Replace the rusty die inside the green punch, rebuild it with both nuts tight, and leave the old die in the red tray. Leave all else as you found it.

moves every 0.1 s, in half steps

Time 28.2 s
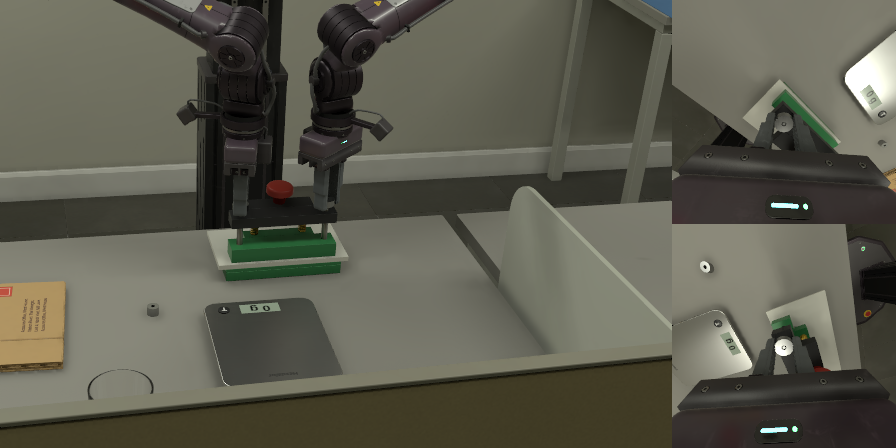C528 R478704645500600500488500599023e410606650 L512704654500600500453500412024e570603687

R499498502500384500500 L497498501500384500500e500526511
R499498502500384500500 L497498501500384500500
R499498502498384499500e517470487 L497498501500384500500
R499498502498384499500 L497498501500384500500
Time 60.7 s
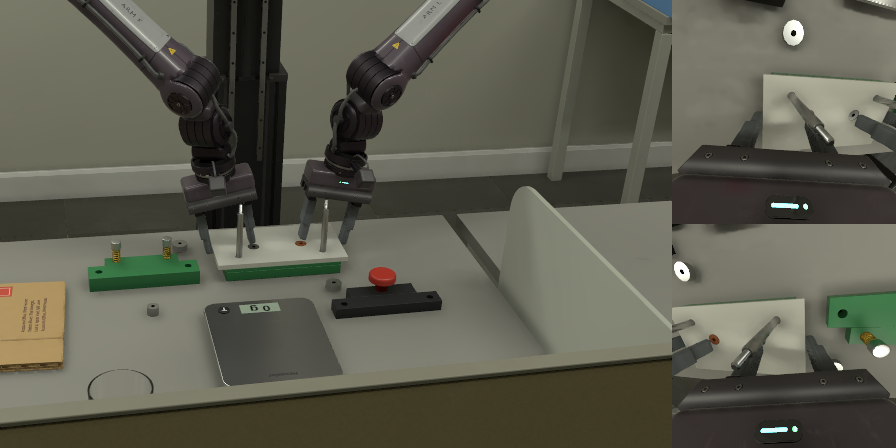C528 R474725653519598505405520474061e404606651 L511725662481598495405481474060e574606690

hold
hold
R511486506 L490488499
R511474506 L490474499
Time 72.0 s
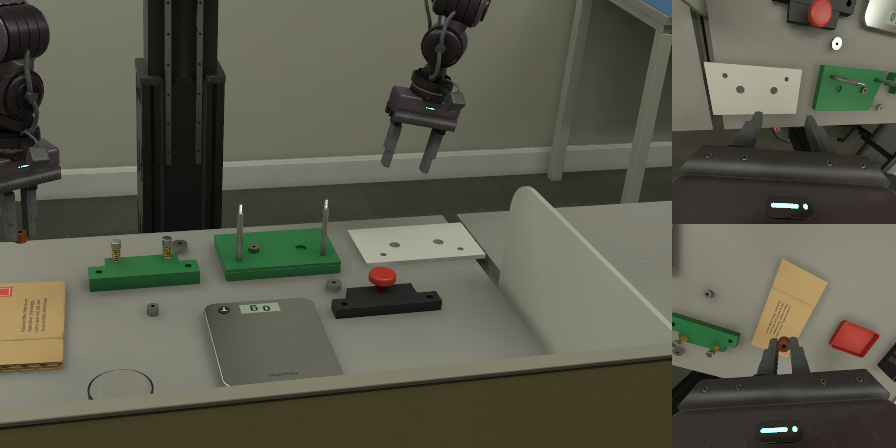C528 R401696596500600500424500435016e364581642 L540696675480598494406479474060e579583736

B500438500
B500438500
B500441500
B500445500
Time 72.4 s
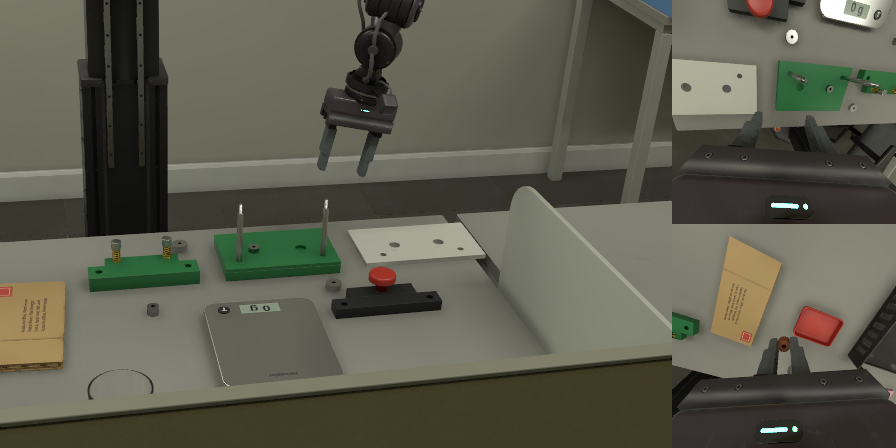C528 R375696588500600500424500435016e338581634 L514696667480598494406479474060e552583729

B500451500
B500457500
B500466500
B500475500
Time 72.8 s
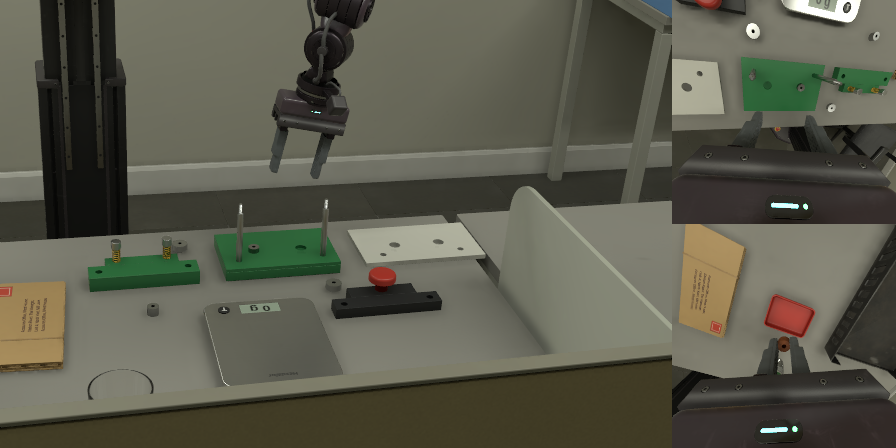C528 R357696584500600500424500435016e319581629 L496695663480598494406479474060e534583724

B500485500
hold
hold
hold
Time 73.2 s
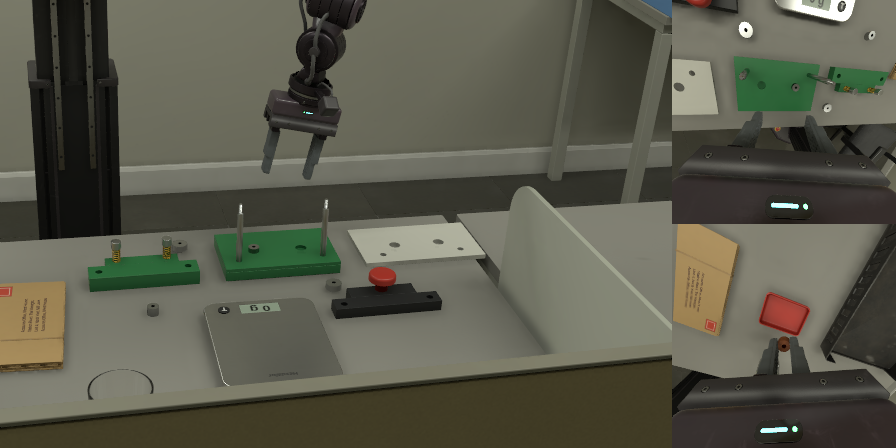C528 R356696583500600500424499435016e315581628 L495696662480598494406479474060e530583723

hold
hold
hold
hold
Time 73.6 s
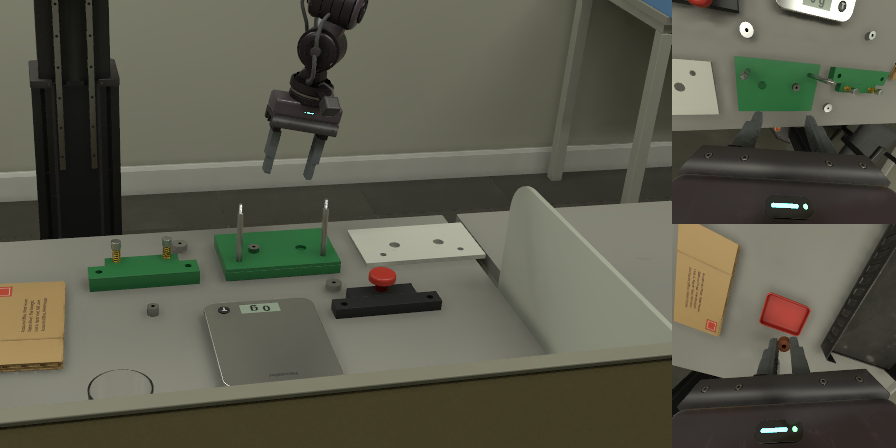C528 R356696583500600500424500435016e315581628 L495696662480598494406479474060e530583723

hold
hold
R501500503
R501512498
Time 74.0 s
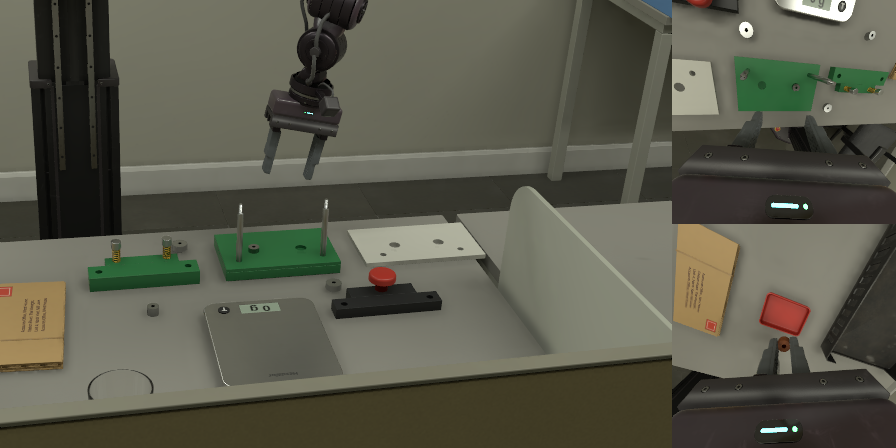C528 R356696583500600500424499435016e315581628 L495696662480598494406479474060e530583723

R500530494
R499560496
R498586499
R498600499
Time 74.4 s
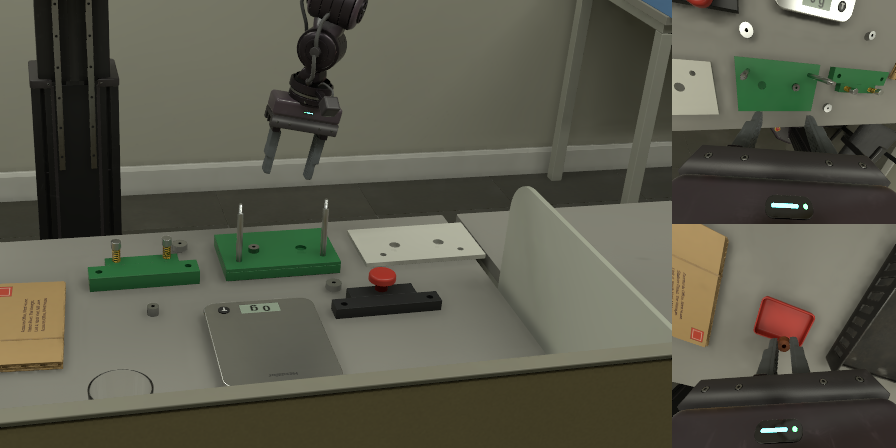C528 R356712582500600500424500435016e321589627 L495696662480598494406479474060e530583723

R499602502
R499584504
R499558502
R499534502
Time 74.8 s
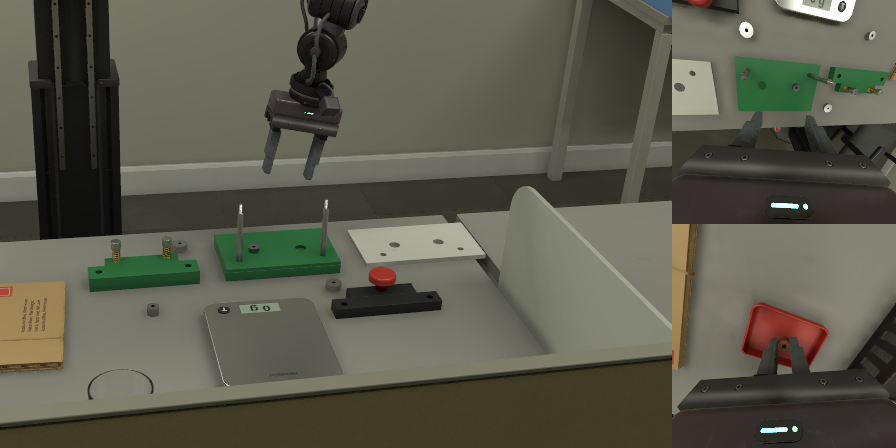C528 R356729582500600500424500435016e330603627 L495696662480598494406479474060e530583723

R497520501500500500517
R497508501
hold
R499498502
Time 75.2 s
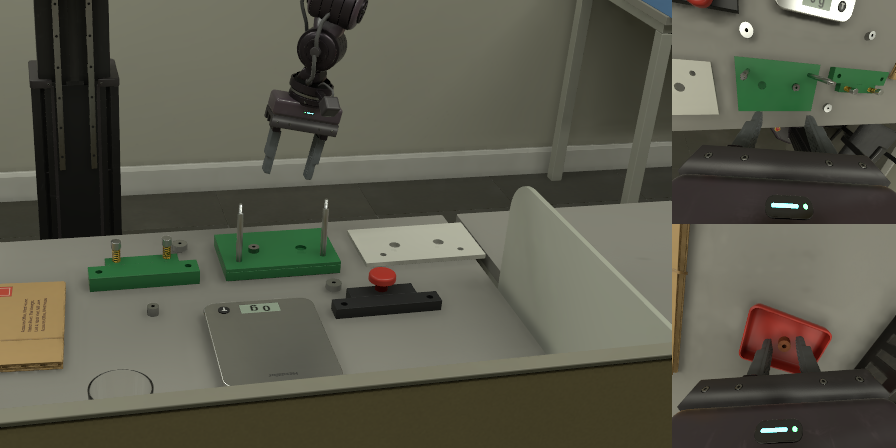C528 R356731582500600500424500435033e332605628 L495696662480598494406479474060e530583723

hold
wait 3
R497484503
R497464503
R499436502
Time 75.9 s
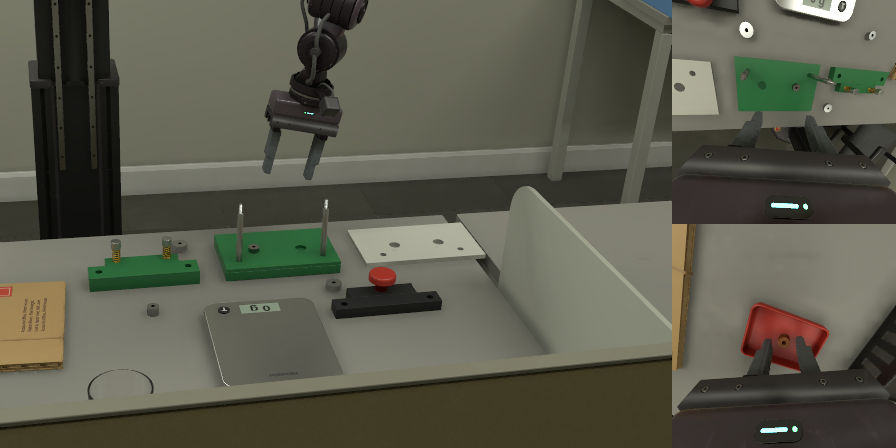C528 R356727582500600500424500435033e330602627 L495696662480598494406479474060e530583723

R501412504
R508396507
R519396513500500500507
R537410521
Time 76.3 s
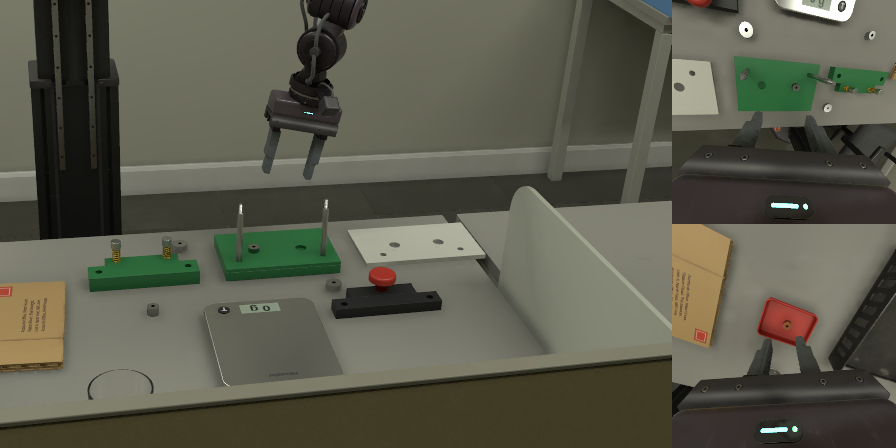C528 R358706583500600499424499435033e320588627 L495696662480598494406479474060e530583723

R551430530
R546460527
R531486519
R515496512
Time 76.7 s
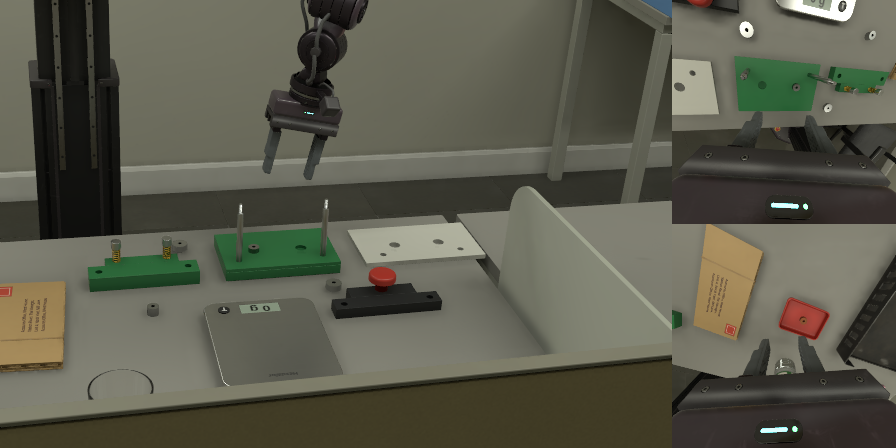C528 R368696588499600499424499435040e320584626 L495696662480598494406479474060e530583723

hold
R499500502
hold
hold
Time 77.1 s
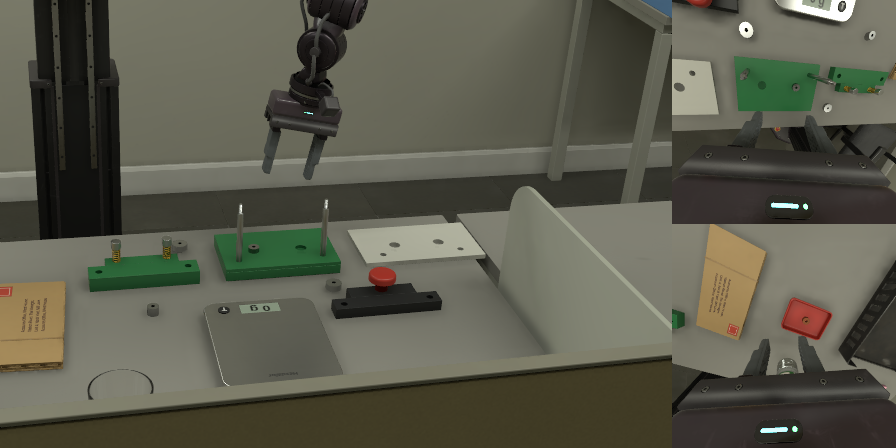C528 R368696589500600500424499435040e320584626 L495696662480598494406479474060e530583723

B500505500
B500513500
B500523500
R505496504 B500532500
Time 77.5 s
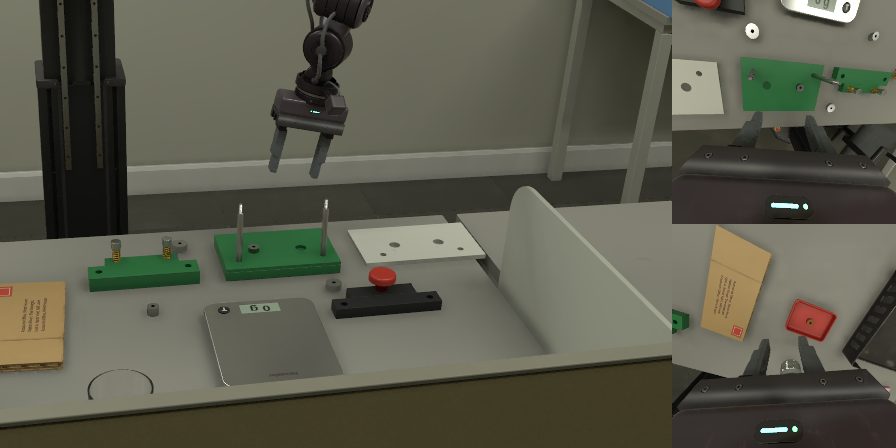C528 R372696590500600500424500435040e325584628 L499695663480598494406480474060e535583724

B500540500
B500546500
B500551500
B500555499
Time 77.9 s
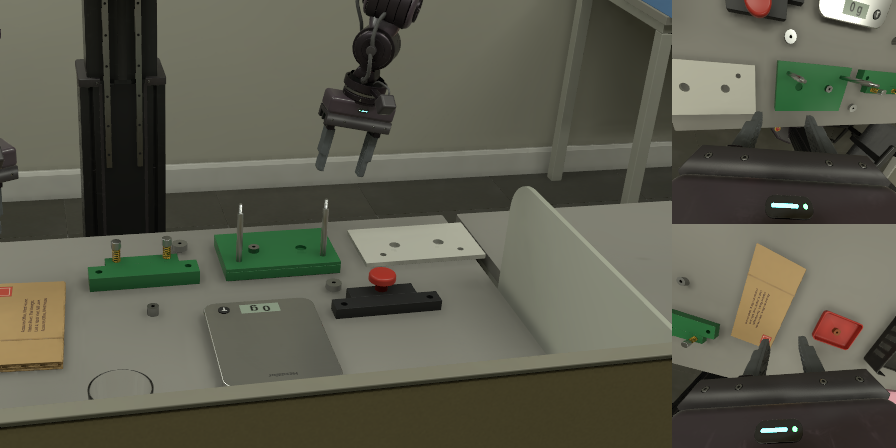C528 R393696595500600500424500435040e344584633 L519696669480598494406479474060e554583730

B500558499
B500559500
B500558500
B500556500
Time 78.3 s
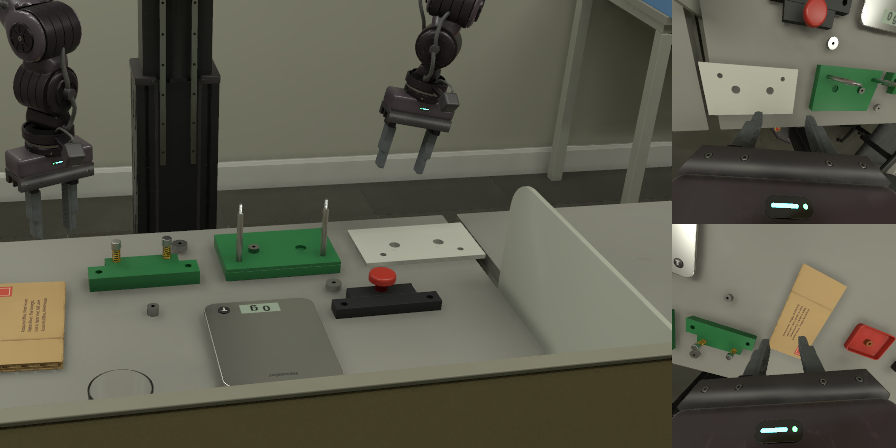C528 R415696601500600500424499435040e369584640 L541696675480598494406479474060e579583736

B500553500
B500548500
B500542500
B500534500
